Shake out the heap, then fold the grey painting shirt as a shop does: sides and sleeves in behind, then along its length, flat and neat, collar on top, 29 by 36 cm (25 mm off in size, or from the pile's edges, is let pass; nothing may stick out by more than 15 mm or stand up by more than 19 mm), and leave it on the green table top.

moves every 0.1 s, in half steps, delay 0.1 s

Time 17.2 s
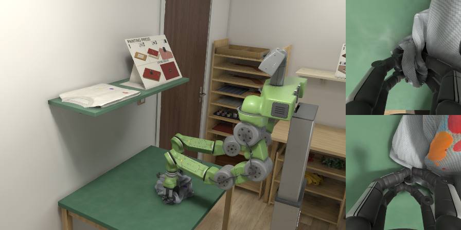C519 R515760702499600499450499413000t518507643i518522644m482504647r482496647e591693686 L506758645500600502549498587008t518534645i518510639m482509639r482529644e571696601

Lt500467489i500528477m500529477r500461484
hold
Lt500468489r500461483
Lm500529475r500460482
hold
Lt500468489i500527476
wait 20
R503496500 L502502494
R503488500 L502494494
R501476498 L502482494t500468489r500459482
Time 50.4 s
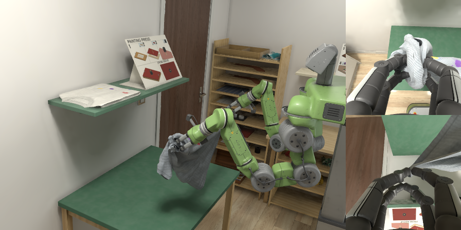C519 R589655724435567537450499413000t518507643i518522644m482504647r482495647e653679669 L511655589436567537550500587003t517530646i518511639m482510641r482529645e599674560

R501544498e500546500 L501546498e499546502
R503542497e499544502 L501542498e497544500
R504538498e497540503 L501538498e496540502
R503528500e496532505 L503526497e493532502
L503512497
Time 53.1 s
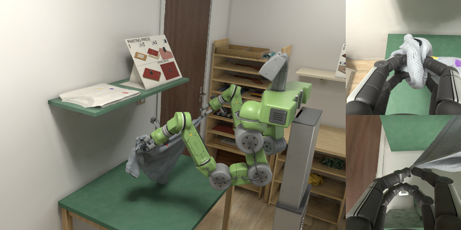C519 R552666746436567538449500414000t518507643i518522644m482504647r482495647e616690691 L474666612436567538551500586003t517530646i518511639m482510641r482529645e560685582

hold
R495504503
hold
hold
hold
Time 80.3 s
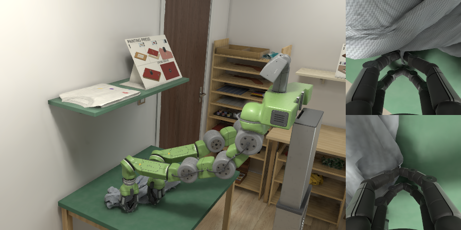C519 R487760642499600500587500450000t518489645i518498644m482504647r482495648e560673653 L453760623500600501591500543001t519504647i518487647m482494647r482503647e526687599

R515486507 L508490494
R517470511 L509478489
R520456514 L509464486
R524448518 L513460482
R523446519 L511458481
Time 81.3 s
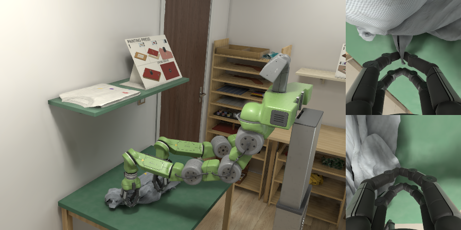C519 R493742648500600500587500450000t518489645i518498644m482504647r482495648e571682657 L456747617500600501591500542001t519504648i518487647m482494647r482503647e531687595

Rt500511494i500485490m500478485r500523485 L504494498
R504498501t500504497i500495496m500488492r500513491
Rt500497500i500504501m500498498r500503497
Rt500497501i500509503m500503500r500497500
Rt500497502
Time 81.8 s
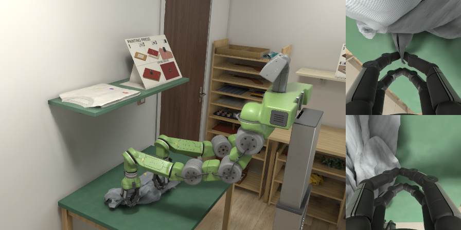C519 R494741648500600500587500450000t518486645i518501644m482506646r482494646e571681657 L456746616500600500591500542001t519504648i518487647m482494647r482503647e531687595

Ri500505502
Rt500501500i500501501r500501500 L503498503
Rt500503500m500499500
Rt500503500i500499500r500502500
Rt500503500m500502500r500502500
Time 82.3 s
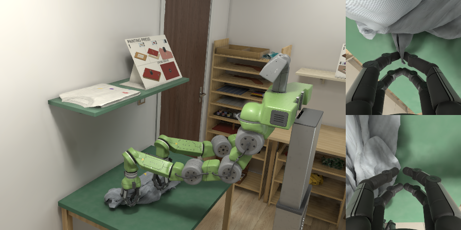C519 R494741648500600500587500450005t518485646i518507647m482508646r482492647e571681657 L456746617500600500591500542001t519504648i518487647m482494647r482503647e531687595

Rt500503500i500499500r500502500
Rt500504500i500499500r500502500
Ri500499500m500501500
Rt500504500i500499500m500501500
Rt500504500r500501500
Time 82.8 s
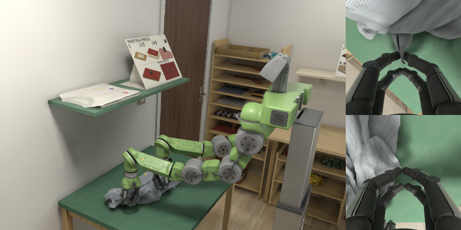C519 R494741648500600500587500450000t518491646i518506647m482510646r482494647e571681657 L456746617500600500591500542001t519504648i518487647m482494647r482503647e531687595

Rt500499500i500504500r500496500
R502498504t500492500i500509500m500505501r500490500
R499500507t500487500i500514500m500511501r500485500
R496500515t500484500i500518500m500515500r500482500
R493502520t500483500i500519500m500518500r500481500
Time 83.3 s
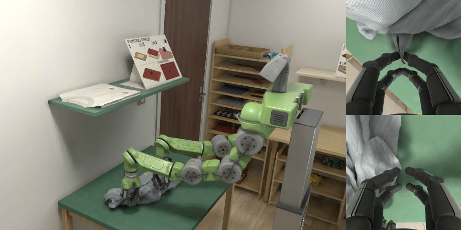C519 R493741649500600500587500450013t518485647i518514647m482515647r482486647e570681658 L456746617500600500591500542001t519504648i518487647m482494647r482503647e531687595

R491502524t500485500i500517500m500517500r500483500
R488502527t500490500m500511500
R487504528
R487504528
R488504527
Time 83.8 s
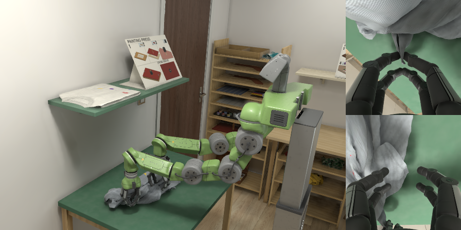C519 R490742655500600500587499450055t518465647i518535647m482535647r482465647e567679660 L456746617500600500591500542001t519504648i518487647m482494647r482503647e531687595

R492506525
R495506519
R498508514
R501512508
R502518507
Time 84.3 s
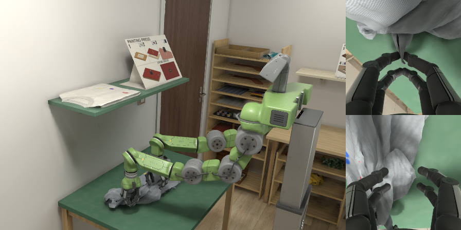C519 R487744661500600500587500450056t518464647i518536647m482536647r482464647e564676663 L456746617500600500591500542001t519504648i518487647m482494647r482503647e531687595

R505526504
R505532504
R503536503
R503534503
R504526501
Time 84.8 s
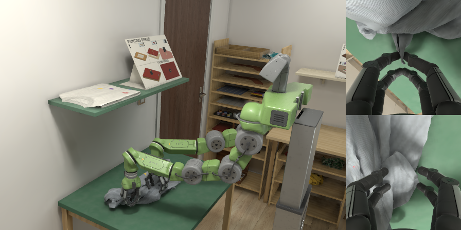C519 R487753662501600500587499451056t518464647i518536647m482536647r482464647e563677663 L456746617500600500591500542001t519504648i518487647m482494647r482503647e531687595

R506518502
R504508501
hold
R506500499
hold
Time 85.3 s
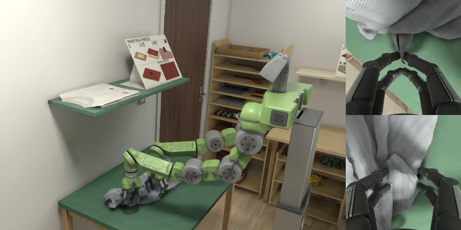C519 R486757662500600500587500450056t518464647i518536647m482536647r482464647e562677663 L456746617500600500591500542001t519504648i518487647m482494647r482503647e531687595

R504498501
hold
Rt500505500i500495500m500495500r500505500
hold
Rt500505500i500495500m500495500r500505500
Rt500506500i500494500m500494500r500505500
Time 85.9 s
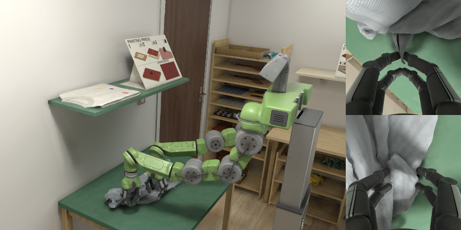C519 R486757662500600500587500450047t518469647i518531647m482531647r482468647e562677663 L456746617500600500591500542001t519504648i518487647m482494647r482503647e531687595

Ri500494500m500494500r500505500
Rt500506500i500494500m500494500r500506500
Rt500506500i500494500m500494500r500505500
Rt500506500i500494500m500494500r500505500
Rt500506500i500494500m500494500r500506500
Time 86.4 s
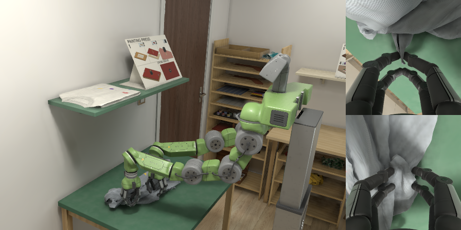C519 R486757662500600500587500450029t518478647i518523647m482523647r482476647e562677663 L456746617500600500591500542001t519504648i518487647m482494647r482503647e531687595

Rt500506500i500494500m500494500r500506500
Rt500506500i500494500m500494500r500506500
Rt500506500i500494500m500494500r500506500
Rt500506500i500494500m500494500r500506500
Rt500506500i500494500m500494500r500506500
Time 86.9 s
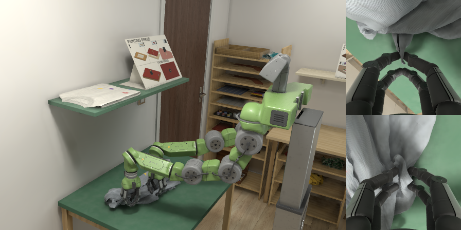C519 R486757662500600500587500450012t518487647i518514647m482514647r482484647e562677663 L456746617500600500591500542001t519504648i518487647m482494647r482503647e531687595

Rt500506500i500493500m500494500r500506500
Rt500506499i500493499m500494499r500506499
Rt500506499i500493499m500493499r500506499
Rt500506499i500493499m500494499r500506499
Rt500502499i500495499m500494499r500506500
Ri500497498m500493499r500507499
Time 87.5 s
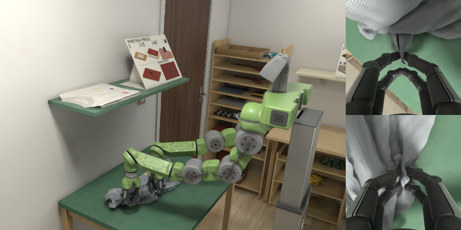C519 R486757662500600500587500450002t518491648i518509648m482508648r482490648e562677663 L456746617500600500591500542001t519504648i518487647m482494647r482503647e531687595

Rm500497499r500508499
Rt500507497i500490496m500490496r500509496
Rt500519491i500473486m500473485r500526485
Rt500529482i500459472m500459470r500539471
Rt500533478i500455465m500454464r500544465
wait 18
R509492502
R513486503
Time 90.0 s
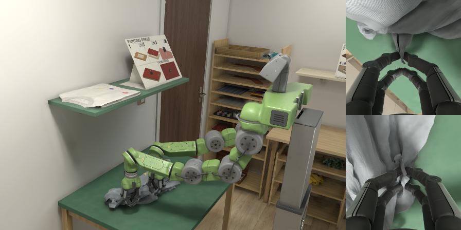C519 R487757662500600500587500450000t518493647i518509647m482508648r482492648e562677663 L456746617500600500591500542001t519504648i518487647m482494647r482503647e531687595

R519478505
R522468508
R526462509
R529458509
R529456509
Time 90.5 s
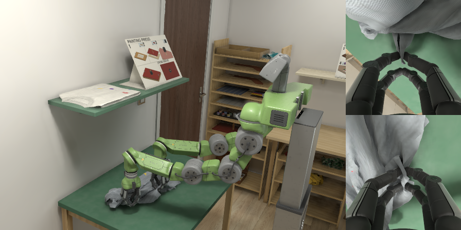C519 R491750664500600500587500450000t518493647i518509647m482508648r482492648e568682664 L456746617500600500591500542001t519504648i518487647m482494647r482503647e531687595

R529456509
R526462509
R522468508
R518474507
R513482503
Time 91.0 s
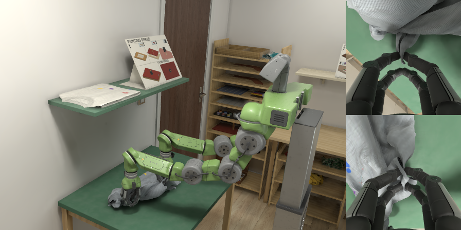C519 R497739666500600500587500451000t518493647i518509647m482508648r482492648e575685665 L456746617500600500591500542001t519504648i518487647m482494647r482503647e531687595

R509490502
hold
hold
hold
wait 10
R506494505502500504500 L504492501502498504500
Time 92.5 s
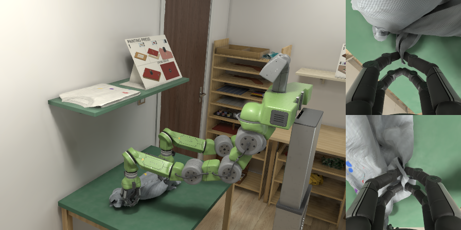C519 R498738666500600500587500450000t518493647i518509647m482508648r482492648e575684665 L456746617500600500591500542001t519504648i518487647m482494647r482503647e531687595

R508488509505500509500 L507486501506496508500
R514480517507500511500 L509476502508494509500
R516472524507500511500 L509468502508494509500
R520466532505502509500 L510460503507494511500
R522460539505502509500 L510454506508494509500e517506496
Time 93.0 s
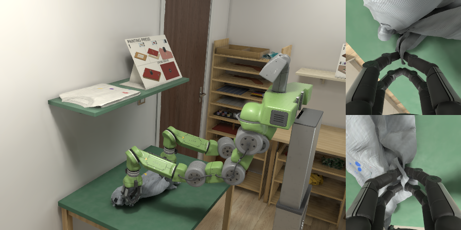C519 R500734670492600504587509451000t518493647i518509647m482508648r482492648e582688666 L457741617493600506589504546001t518504647i518487647m482494647r482503647e537689593

R525452545507500511500 L511446509506494508500
R527448549508500509500e528490513 L512438507506494508500e503498500
R529442553506500508500 L514434509508494509500
R529440556505500509500 L512432507508494509500
R532438558507500511500 L514430509506494508500
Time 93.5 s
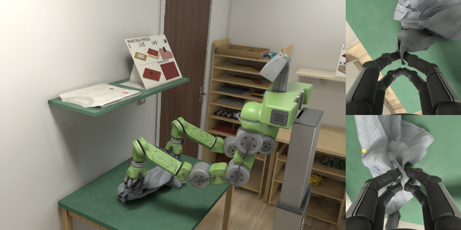C519 R506720683483598509585520451000t518492647i518509647m482508648r482492648e590686670 L459726619484598512585508552001t518504647i518487647m482494647r482503647e541689592

R533436561508500509500 L514424509506494508500
R533434561506500508500 L515426510508494509500
R533434561506500508500 L514426509508494509500
R532438558507500511500 L514428509505494509500
R531438557507502511500 L512430507505496509500
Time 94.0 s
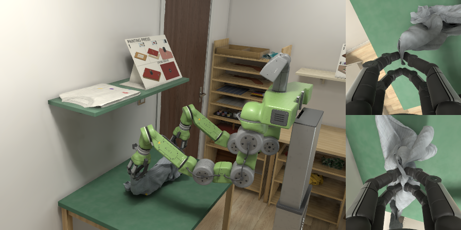C519 R513704699474595515583530453000t518493647i518509647m482508648r482492648e596682675 L462706622475595517581512557001t518504647i518487647m482494647r482503647e544683592

R530442554506502508500 L513434506508496509500
R527446551506500508500 L513438506508494509500
R524450546508500509500 L512442505508494509500
R522454542508500509500 L509448505508494509500
R522462534507500511500 L507456504508494509500
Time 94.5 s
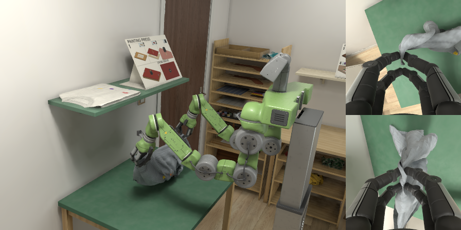C519 R520689713465592520579540455000t518492647i518508647m482508648r482492648e599679679 L464690624465591522578515561001t518504647i518487648m482494647r482503647e546678592

R518470528507500511500m500455465 L507466504508494509500
R515478520508502509500 L507476501508494509500
R510486513506502508500 L504484498506492508500
R506494505505500507500 L503494497503494505500
L501498496
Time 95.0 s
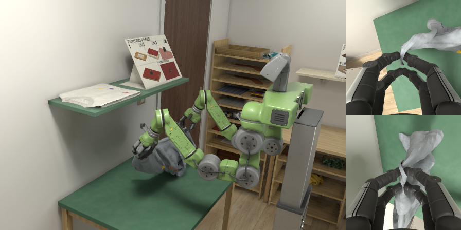C519 R522683718458587524576549456000t518492647i518508647m482508648r482492648e601680680 L466683625458587525573516566001t518504647i518487648m482494647r482503647e548679591

hold
hold
hold
hold
hold
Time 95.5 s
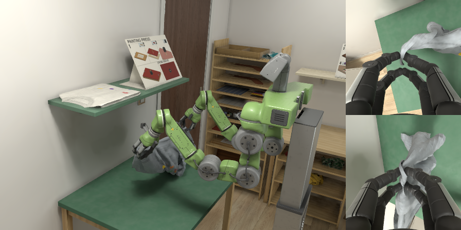C519 R522683718457587525575550457000t518492647i518508647m482508648r482492648e602681680 L466683625457587525573517566001t518504647i518487648m482494647r482503647e548679591

hold
hold
hold
hold
hold
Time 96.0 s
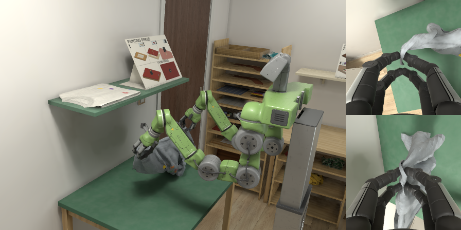C519 R522683718457587525575550457000t518492647i518508647m482508648r482492648e602681680 L466683625457587525573517566001t518504647i518487648m482494647r482503647e548679591

hold
hold
hold
hold
hold
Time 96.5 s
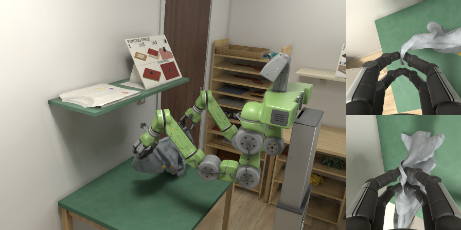C519 R522683718457587525575550457000t518492647i518508647m482508648r482492648e602681680 L466683625457587525573517566001t518504647i518487648m482494647r482503647e548679591

hold
hold
hold
hold
hold
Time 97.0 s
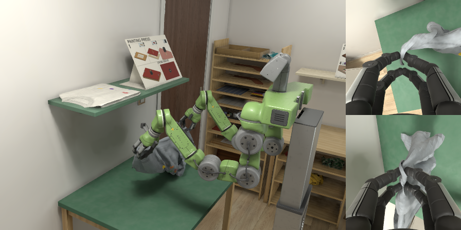C519 R522683718457587525575550457000t518492647i518508647m482508648r482492648e602681680 L466683625457587525573517566001t518504647i518487648m482494647r482503647e548679591

Rt500510493i500478487
Rt500485499i500507499
Rt500485500
Rt500481501i500509500
Rt500485501i500511501
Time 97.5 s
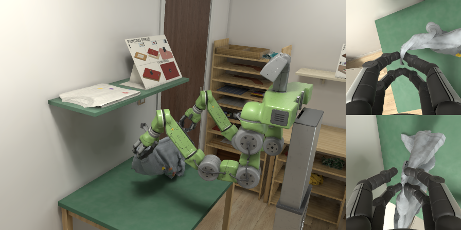C519 R523683718457587525575550457021t518477647i518514646m482508648r482492648e602681680 L466683625457587525573517566001t518504647i518487648m482494647r482503647e548679591

Ri500511501
Ri500512501
Ri500512500
Ri500509500
Ri500506500
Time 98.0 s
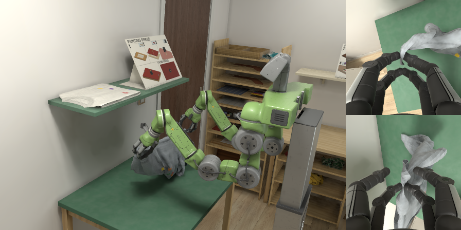C519 R523683718457587525575550457047t518467647i518530647m482508648r482492648e602681680 L466683625457587525573517566001t518504647i518487648m482494647r482503647e548679591

hold
hold
hold
hold
hold
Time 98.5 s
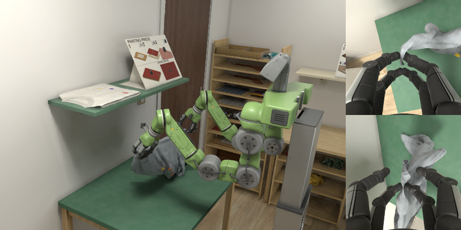C519 R523683718457587525575550457050t518467647i518532647m482508648r482492648e602681679 L466683625457587525573517566001t518504647i518487648m482494647r482503647e548679591

hold
hold
hold
hold
hold
Rt500515500i500488500
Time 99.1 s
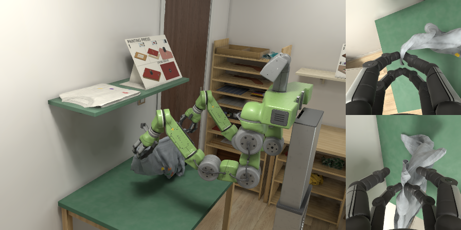C519 R523683718457587525575550457050t518467647i518532647m482508648r482492648e602681679 L466683625457587525573517566001t518504647i518487648m482494647r482503647e548679591

Rt500522498i500484497
Rt500526494i500483496
Rt500525491i500483494
Rt500521491i500484493
Ri500485493
